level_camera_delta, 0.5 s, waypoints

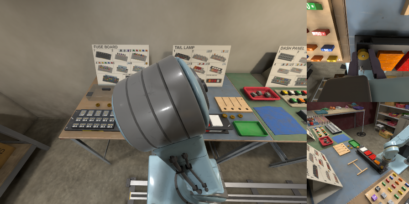R 62 504 341, -1 100 0, 97 1 22, 23. Base. Camera 576, 0 76 66, 100 0 0

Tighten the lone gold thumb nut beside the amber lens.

R503500513499633500491 B500500500
